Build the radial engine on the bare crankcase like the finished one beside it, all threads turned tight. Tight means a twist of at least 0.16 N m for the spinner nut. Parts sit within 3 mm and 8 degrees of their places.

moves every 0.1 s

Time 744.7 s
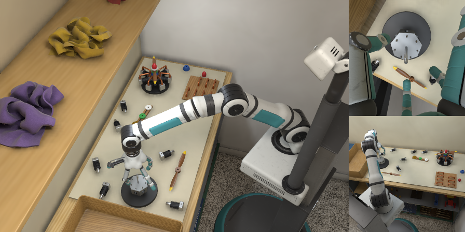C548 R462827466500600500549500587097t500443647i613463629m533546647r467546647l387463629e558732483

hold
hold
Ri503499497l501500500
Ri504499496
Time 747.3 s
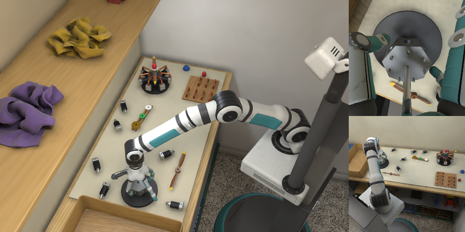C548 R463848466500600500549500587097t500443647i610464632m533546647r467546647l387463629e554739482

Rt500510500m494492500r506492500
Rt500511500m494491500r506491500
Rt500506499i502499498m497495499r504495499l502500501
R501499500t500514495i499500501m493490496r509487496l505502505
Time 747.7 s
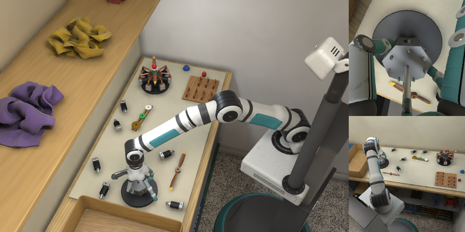C548 R463848466500600500549500587080t500452647i610464632m528538647r471540647l388464629e554739482

Rt500526490i496501503m487482492r515479492l506502505
Rt500528489i494502505m485481492r516477491l506502505
Rt500531488i493502505m483478491r518474490l506502505
R501498500500500500500i494502505m484478491l506502505
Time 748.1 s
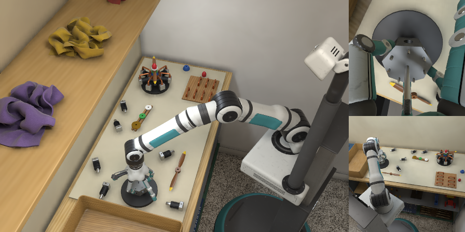C548 R463849466500600500549500587077t500454646i605466636m526537646r472539646l394466635e554740482

Ri494502504r517474490l506502504
Ri494502504l506502504
Ri496501502l506502504
Ri496501502l507502504
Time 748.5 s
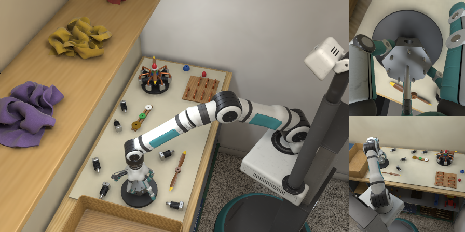C548 R463849466500600500549500587077t500454646i598468641m526537646r472539646l401468640e553740482

Ri496501502
R502497500i495502503
Ri495502503l504501502
hold
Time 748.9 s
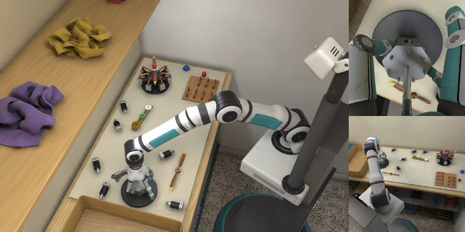C548 R463849466500600500549500587077t500454646i593470644m526537646r472539646l407470644e554740482

hold
R502495500l502501501
R502492500
R501490500
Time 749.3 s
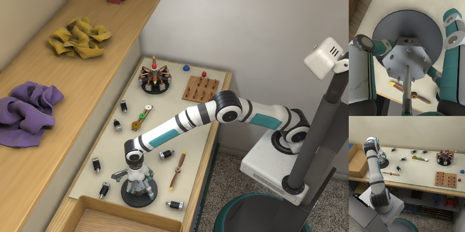C548 R463848466500600500549500587076t500454646i591471645m526537646r473539647l410471645e554739482

R501487500
R501486502
R502488504m484477491r513474490l501500500
R503491508
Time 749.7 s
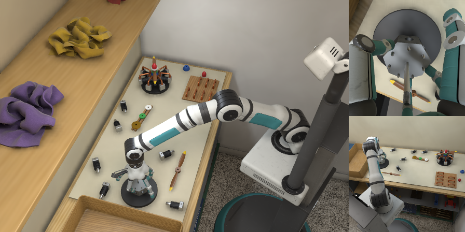C548 R464847466500600500548500588075t500453646i591471645m526536646r475538646l411471645e554738482

R504492512r514476490
R506492515
R507493518t500532488m487482492r513480492
R507495518
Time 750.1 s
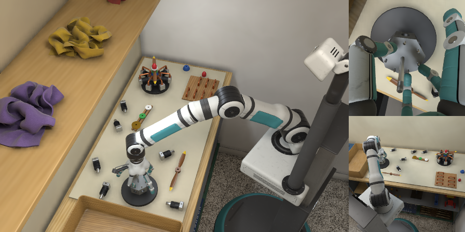C548 R465844471499600500548500587038t500472640i591471645m515521641r485522641l411471645e556735484

R509502517t500526491m492490496r508488496
R506503511t500483507i518494488m512516507r488516507l481494488
R508503508t500480507m513518508
R506501502t500474508r488516506l483495489
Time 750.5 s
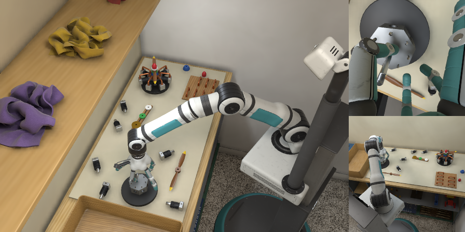C548 R466844476500600500549501587062t500459646i606466636m522531646r477531646l396466636e556734487

Rt500482503i509497492l491497493
Rt500489501i506498495l494498495
Rr500501500l495498496
Rt500497500
R501499500500500500500t500500501
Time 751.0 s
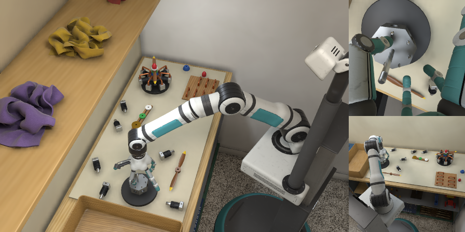C548 R466844475499600499549501587075t500448648i613464629m525534647r475535647l388463629e556734486

Rt500502500
R502499500t500506499
Rt500508499
Rt500506499
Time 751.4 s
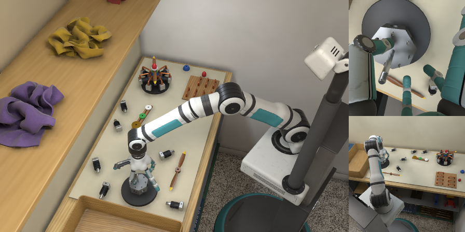C548 R466844475499600499549501587072t500453647i613463629m525534647r475535647l387463629e556734486

R501497498t500500499m503504500r497503500
R499490490t500494500m505506500r495506500
R498480483t500490500m506509500r494508500
R497467478t500490500m506509500r494509500
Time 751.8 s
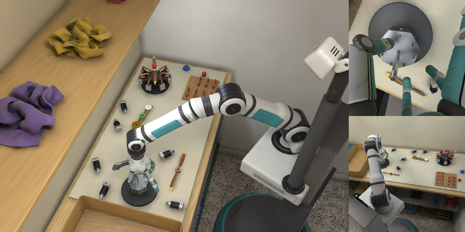C548 R465840471500600499549501587083t500450647i613463629m529540647r471540647l387463629e557733485

R496460480501500500500
R499467488r497504500
R501479497
R501490501t500499500
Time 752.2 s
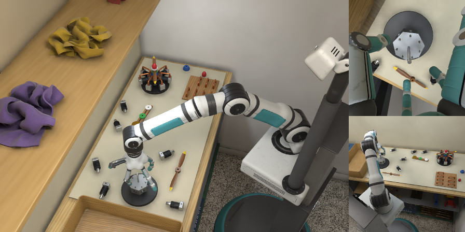C548 R464826466500600500549500587097t500444647i613463629m533546647r467546647l387463629e559730483

hold
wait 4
R502499500
hold
R502499500
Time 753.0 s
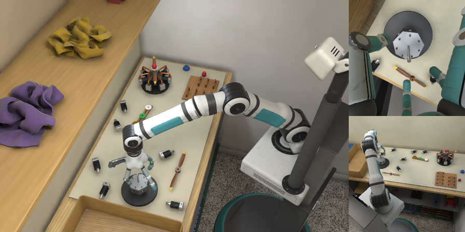C548 R463826466500600500549500587098t500443647i613463629m533546647r467546647l387463629e559730483

hold
hold
R502508503499504500500
R502518505499507500500
R502525504500505500500
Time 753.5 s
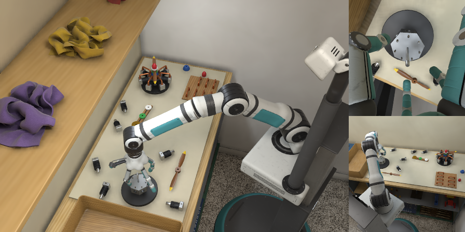C548 R464832467500600499554500584098t500443647i613463629m533546647r467546647l387463629e558732483

R501527501500502500500
R501526500
R501524500
R502520500
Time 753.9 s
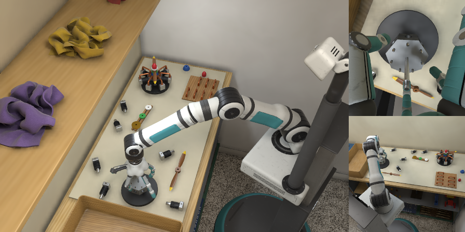C548 R463842467500600500555500583098t500443647i613463629m533546647r467546647l387463629e555736483

R502517500
R502512500
R502508500
R501503500
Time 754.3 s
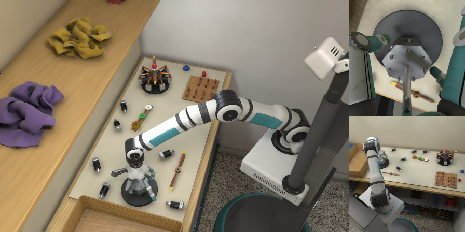C548 R464849467500600499555500584098t500443647i613463629m533546647r467546647l387463629e554739482

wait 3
Rt500504500m498497500r502497500
Rt500507500m496494500r504494500
Rt500510500m494492500r506492500
Rt500511500m494491500r507491500
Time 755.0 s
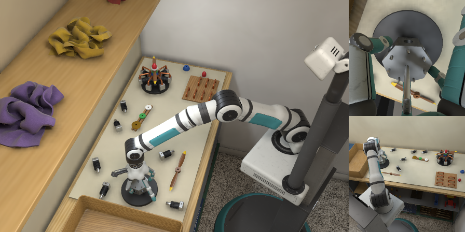C548 R464849467500600499555500584086t500449647i613463629m530541647r470541647l387463629e554739482

Rt500507499i499500501m496495499r504495499l501501501
Rt500516495i497501503m492489496r509487496l504501503
Rt500527490i494502505m486481493r515479492l506502505
Rt500529489i493502506m485480492r516477491l506502505
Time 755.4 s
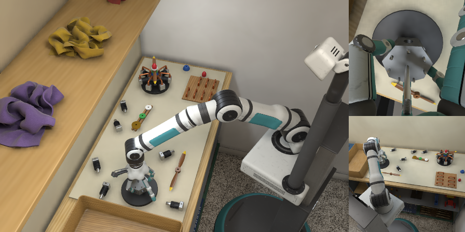C548 R464849467500600499555500584078t500454646i610464632m527537646r472540647l390464632e554739482

Rt500531488i494502505m484477491r517474490l506502505
Ri494502505l506502505
Ri494502505l506502505
Ri494502504l506502504
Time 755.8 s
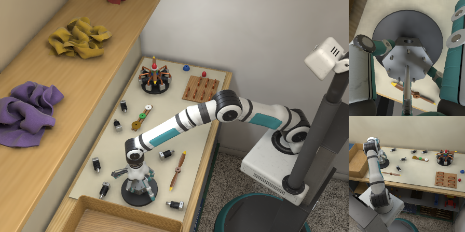C548 R464849467500600499555500584077t500454646i603467638m527537646r473539646l397466637e554739482

Ri497501502l506502504
R501496501r516474490l506502504
R501494501i497501502l506502504
R501492500
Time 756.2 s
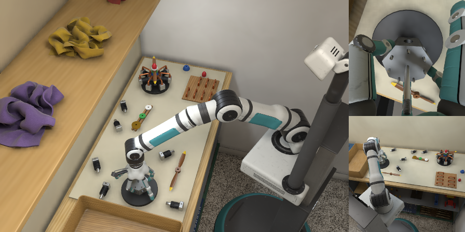C548 R464849467500600499555500584077t500454646i599468640m527537646r473539646l404469642e554739482

R501489500
R502487501
R502486503
R503488506m483478491r512474491l500500499
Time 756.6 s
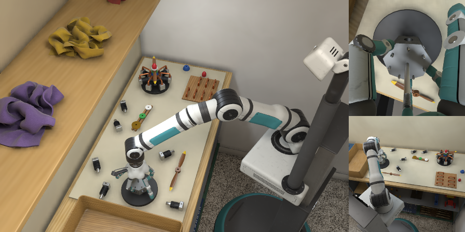C548 R464847467500600499554500584075t500454646i597469642m527536646r476539646l407470644e555738483

R504492510m484479491r513476491
R505493514t500531488m485480491r513478491l501500500
R506493517t500531488m486482492r513480492l503501501
R507494518t500532489m488484493r512482493
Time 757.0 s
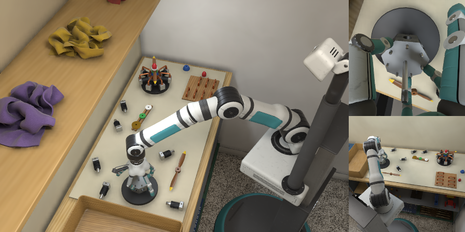C548 R465846470500600499554501584073t500449647i596469642m524533646r477535646l408470644e555736484

R507496518t500534488
R507500516m492488495r508485494
R507501513m492488495
R506502511
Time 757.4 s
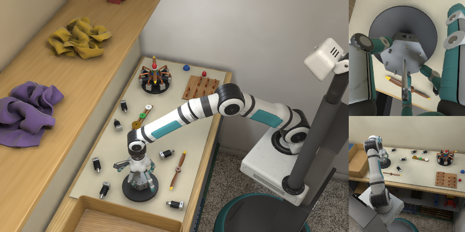C548 R465844474500600499555501584067t500448647i596469642m519529644r478531645l410471645e556734486

R505504508t500534489m494489495
R505506507
R505508506
R505509505
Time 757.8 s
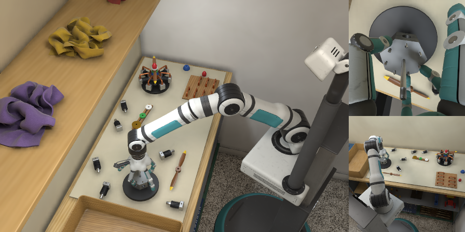C548 R466845475500600500555500584067t500447647i596469642m519529643r477530644l410471645e556735487

R505510505t500537487m493488495r511487494
R505511505t500528490m495491496r509489495
R505512504t500524492m497494498r507492497l501500501
R505513504t500522494m499495499r505494498
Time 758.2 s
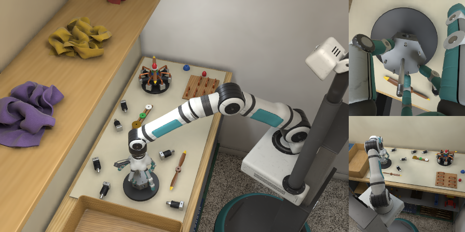C548 R466845476499600499555502584062t500453646i596469642m518528643r478530644l411471645e556735487

Rt500519495m499496500r504495499
Rt500518495m500497500
Rt500517496m500498500r503496500
Rt500516496m501498500
R505510503t500514497i501500499m502500501r501498500l497500499
R505507503t500504499i508498495m507506502r496505501l488497493
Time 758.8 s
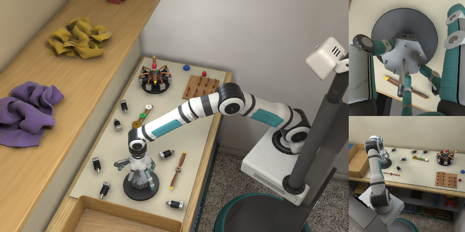C548 R465845476499600499555501583063t500454646i597469642m519529644r478531644l410471645e556735487

R505502502t500493500i510497493m513514503r490512502l487496492
R505496502t500489501i510496492m513516503r489515503l482494488
R504488501t500488501i507497494m509512501
R503479500t500492500i507497494l490496491
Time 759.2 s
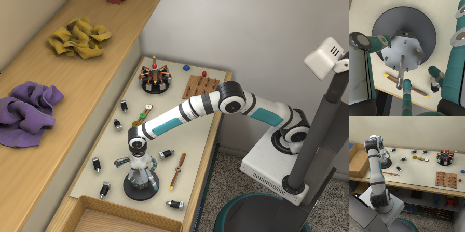C548 R466842477500600499555501583095t500443647i608465634m532544647r468545647l391465633e557733487

R502475499t500498500i506498495r498502500
R502473500l496499496
R502476500l498500498
R501482500
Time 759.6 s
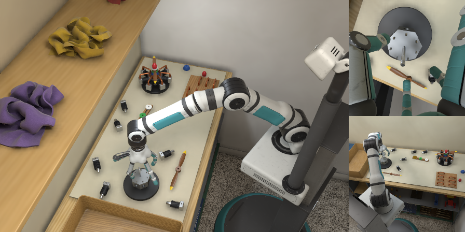C548 R466831476500600499555501584098t500443646i612463630m534546646r466546647l391465633e560729487

R501490500l498499498
Rl498499498
hold
R502499500l496499496
hold
R502495500l497499498
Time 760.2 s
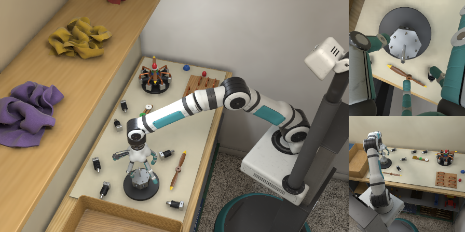C548 R466830476500600499555500584098t500443647i612463630m534546646r466546647l392465634e560728487

R502488500
R501482500l496499496
R501481500
R501486500l497499497
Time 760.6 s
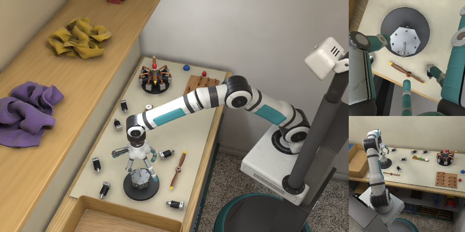C548 R466824476500600499555500584098t500443647i612463630m534546646r466546647l389464631e562726488

R502493500
hold
hold
Rt500512500i505499495m493490500r507490500l501500500
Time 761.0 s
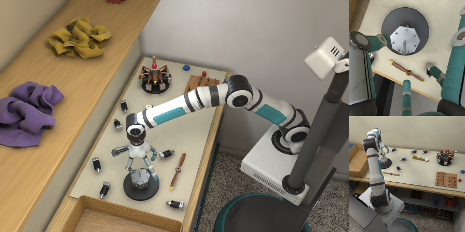C548 R466822476500600499555500584098t500443647i613463629m533546646r466546647l387464629e562726488

Rt500519501m494491501r507490501l510503508
Rt500519500m494491501r507491500l514505511
Rt500515500m494492501r507491500l515505510
Rm493491500r507491500l515505509
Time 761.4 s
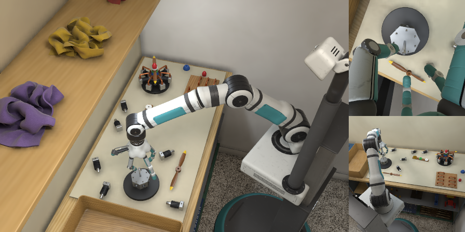C548 R466822476500600499555500584064t500465647i617462625m526535648r475534647l402468640e562726488

Rm493491499r507491499l516505508
Rm495493499l516505507
Rl517505506
Rl517505505
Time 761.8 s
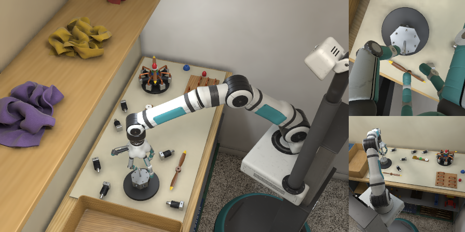C548 R466822476500600499555500584050t500468647i617462625m520527647r481527647l421474648e562726488

Rl517505504
Rl517506503
Rl517506502
R502498501l517506501
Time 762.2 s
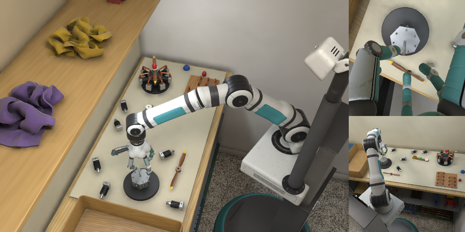C548 R466822476500600499555500584049t500468647i617462625m519526647r481527647l441481652e562726488

R505498506500496501500l517505500
R509499512500491501500l517505499
R516499523501482501500l517505498
R523499533501474502500l516505497
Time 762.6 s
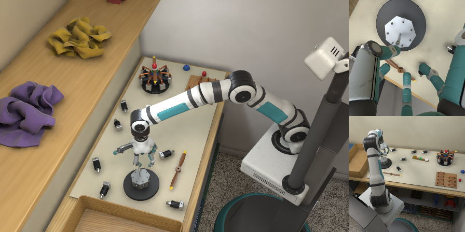C548 R471822484499600500537500593049t500468647i617462625m519526647r481527647l461487651e565722490

R528498541501469502500l516505496
R531500545502465502500l516505495
R532509546503464502500l515505494
R531518545503465502500l515505493
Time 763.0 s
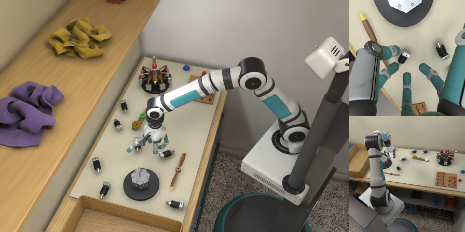C548 R483825503495600501487498599049t500468647i617462625m519526647r481527647l480493645e575713497

R527530539503469501500l514505492
R522539531503474501500l514505492
R514542520502483501500l513504491
R508539511501492500500l512504490
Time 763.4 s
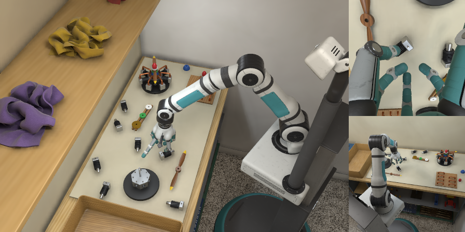C548 R490842515493600502456495589049t500467647i617462625m519526647r481527647l496499635e574714503

R504528504501497500500l512504489
R502517501l511504489
R502507500l510503488
Rl510503488
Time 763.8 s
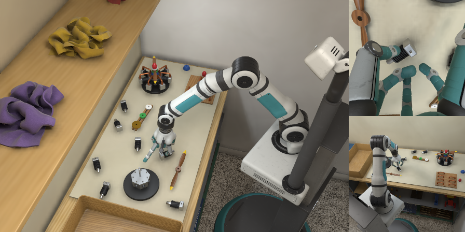C548 R491849516493600503454494589049t500467647i617462625m519526647r481527647l509503621e570718504

Rl509503487
Rl508503487
Rl505502493
Rl505502488
